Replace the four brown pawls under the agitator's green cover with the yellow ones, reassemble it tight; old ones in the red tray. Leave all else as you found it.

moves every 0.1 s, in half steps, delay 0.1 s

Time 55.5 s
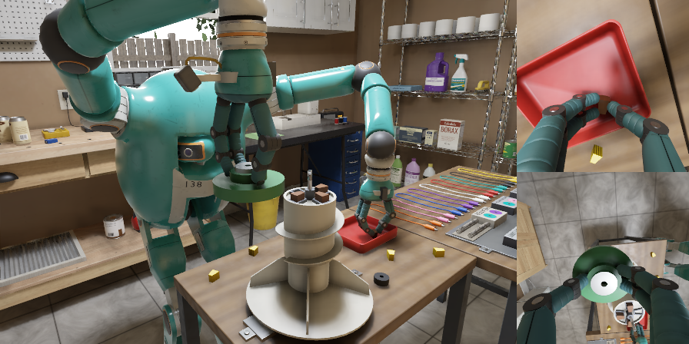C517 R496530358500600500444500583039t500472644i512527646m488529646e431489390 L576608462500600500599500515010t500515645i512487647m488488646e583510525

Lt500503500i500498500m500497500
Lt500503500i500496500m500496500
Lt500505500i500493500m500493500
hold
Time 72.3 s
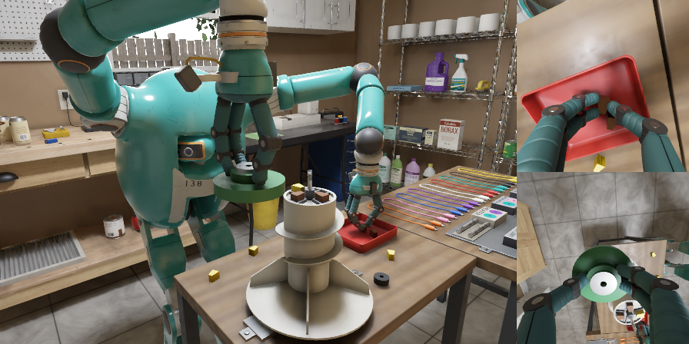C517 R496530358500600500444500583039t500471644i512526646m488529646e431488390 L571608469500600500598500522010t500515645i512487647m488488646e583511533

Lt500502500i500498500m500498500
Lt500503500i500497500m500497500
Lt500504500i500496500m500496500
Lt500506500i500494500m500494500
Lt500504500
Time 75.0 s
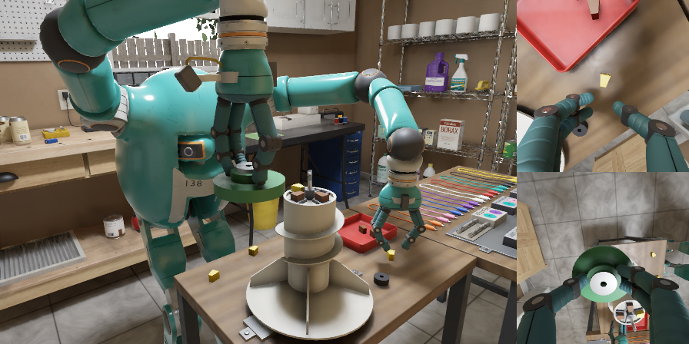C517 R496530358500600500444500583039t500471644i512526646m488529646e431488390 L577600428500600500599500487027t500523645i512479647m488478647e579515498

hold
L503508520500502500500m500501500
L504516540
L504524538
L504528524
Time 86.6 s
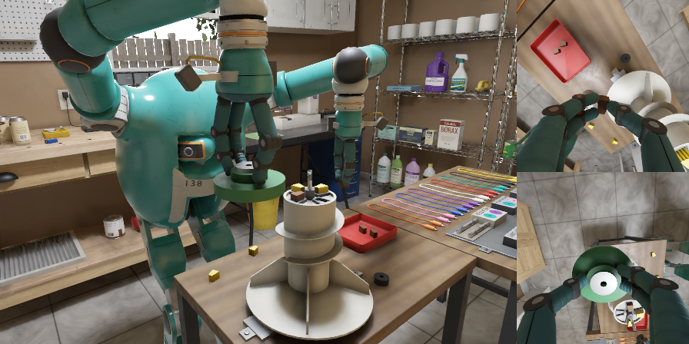C517 R496530358500600500444500583039t500471645i512527646m488529646e431488390 L548565434500600500500500400010t500514645i512487647m488487646e578501503

L531588564500460500500
L532588566500460500500
L533588564500460500500
L530580558500462500500
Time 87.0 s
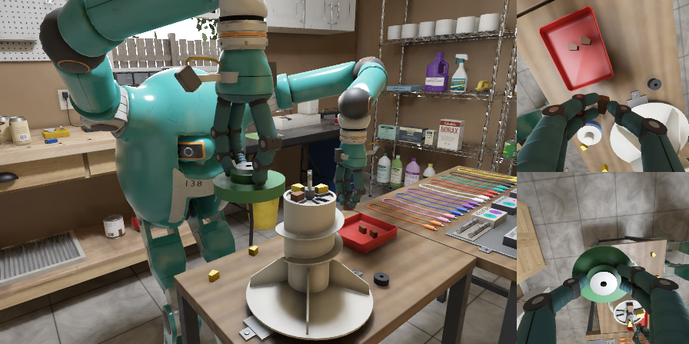C517 R496530358500600500444500583039t500471645i512527646m488529646e431488390 L555582446500600500527500404010t500514645i512487647m488487646e582507513

L526572551500468500500e506516540
L518552539500476500500
L510530524500486500500
L507518513502492499500
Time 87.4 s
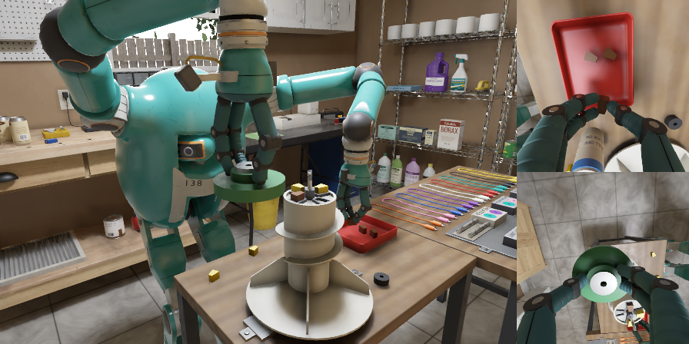C517 R496530358500600500444500583039t500471645i512527646m488529646e431488390 L560596457500600500548500412010t500514645i512487647m488487646e583511523

L503510505
hold
L500500500
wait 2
L500522500
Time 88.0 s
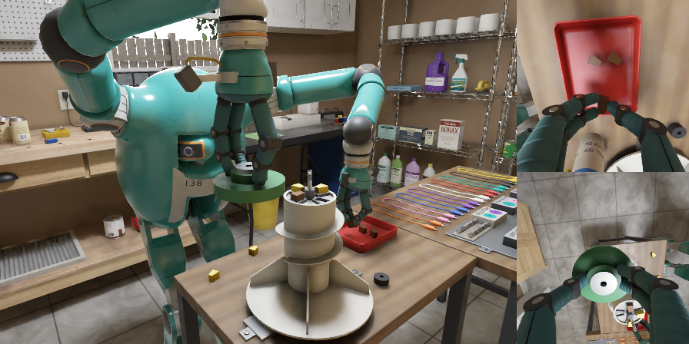C517 R496530358500600500444500583039t500471645i512527646m488529646e431488390 L560598458500600500549500413010t500514645i512487647m488487646e584512524

L500544500
L500550500
L500542500t500492497i500508497m500505498
L500524500t500497499i500503499m500502499
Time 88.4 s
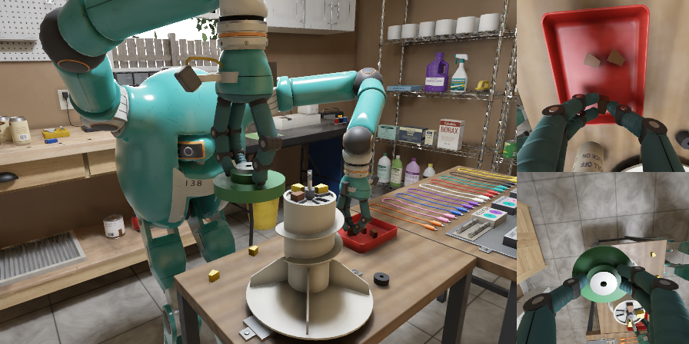C517 R496530358500600500444500583039t500471645i512527646m488529646e431488390 L560605457500600500549501413010t500514645i512487647m488487646e584515522

Lt500501500i500499500m500499500
L500500500t500502500i500498500m500498500
Lt500503500i500497500m500497500
Lt500504500i500496500m500496500
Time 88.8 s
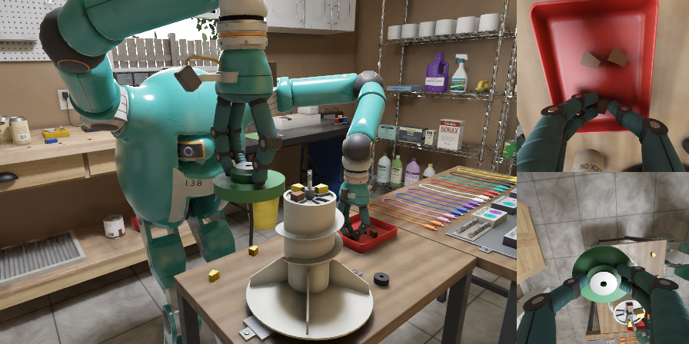C517 R496530358500600500444500583039t500471645i512527646m488529646e431488390 L560608457500600500549500413013t500516646i512485647m488486646e584517521

Lt500506500i500494500m500494500
hold
Li500497499
hold
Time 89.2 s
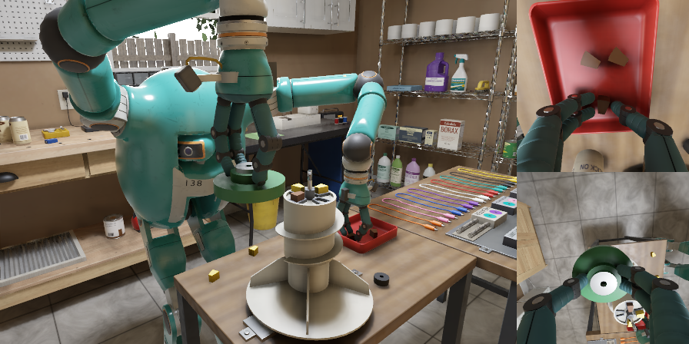C517 R496530358500600500444500583039t500471645i512527646m488529646e431488390 L560608457500600500549500413024t500521646i512480647m488481646e584517521

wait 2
L500498500
L500486500
L500468500
L500442500
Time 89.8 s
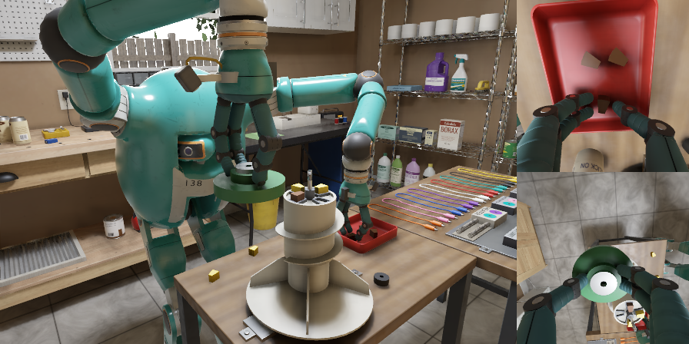C517 R496530358500600500444500583039t500471645i512527646m488529646e431488390 L560606457500600500549500413026t500522646i512479646m488479646e584515522

Re500502500 L498420499500498500500m500499500e494460518
L481404490500496500500e493456506
L460404480500492500500
L431432464500484500500
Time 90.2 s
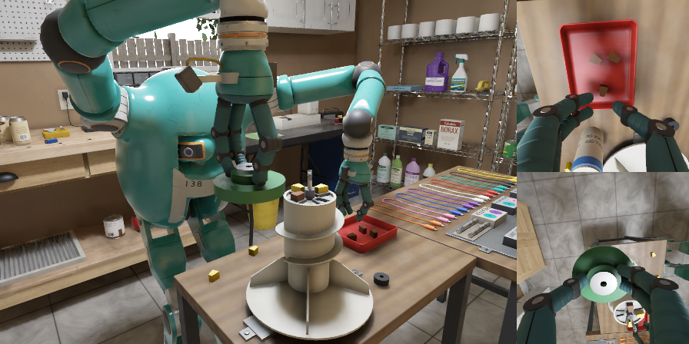C517 R496530358500600500444500583039t500471645i512527646m488529646e431488390 L558588456500600500551500414027t500522646i512479646m488479646e583507523

L405466452500480500500
L394488443500478500500e483498395
L392498443500476500500e472496385
L392502443500474500500
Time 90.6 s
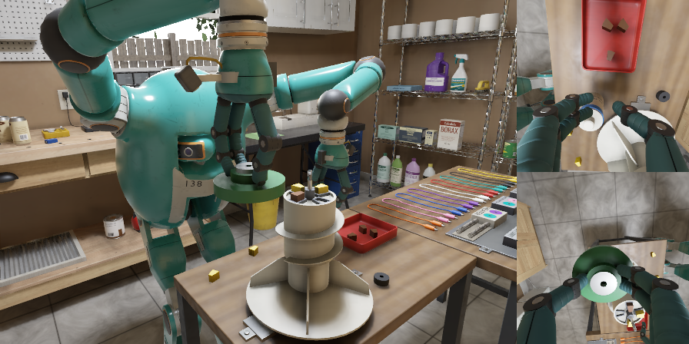C517 R496531358500600500444500583039t500471645i512527646m488529646e431488390 L540581447500600500562500422027t500522646i512479646m488478646e581506508

L395502445500476500500
L393502445500476500500
L392500443498476501500
L392500443499476502500e428500405
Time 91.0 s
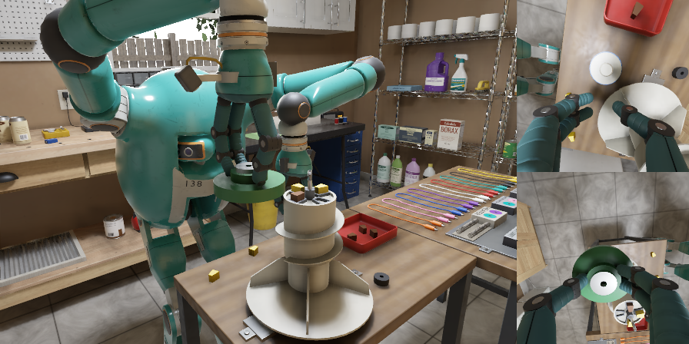C517 R496530358500600500444500583039t500471645i512527646m488529646e431488390 L513581433501600500577500436027t500522646i512479646m488478646e567507478

L392500443499476502500
L393502445500476500500
L393502445500476500500
L395512445498476501500
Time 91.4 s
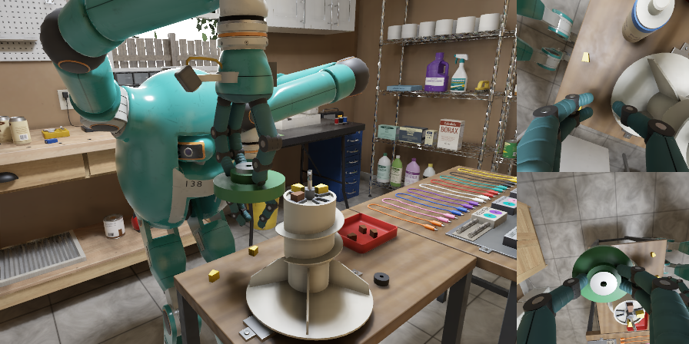C517 R496530358500600500444500583039t500471645i512527646m488529646e431488390 L488581421500600501587500452027t500522646i512479646m488478646e548508459

L402528449498478501500
L428558463498484501500
L457580478498492501500
L483570490
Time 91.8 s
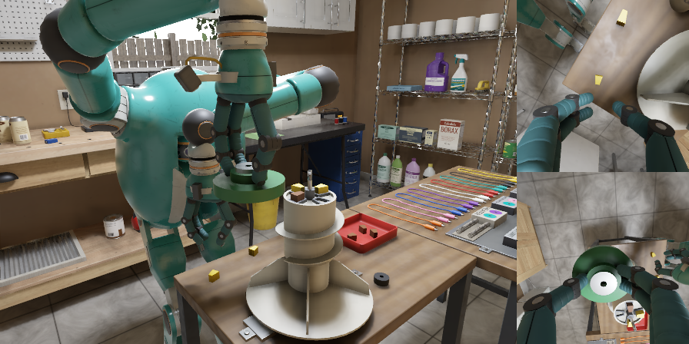C517 R496530358500600500444500583039t500471645i512527646m488529646e431488390 L470591412501600500594500465027t500522646i512479646m488478646e531516449

L496546499
L500526500
L500514500
hold
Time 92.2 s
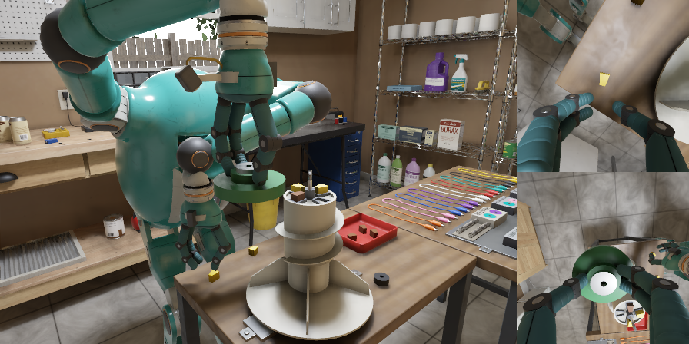C517 R496530358500600500444500583039t500471645i512527646m488529646e431488390 L468600411500600500594500465027t500522646i512479646m488478646e530520449

hold
L502500501500498500500
hold
L500500500500500500500
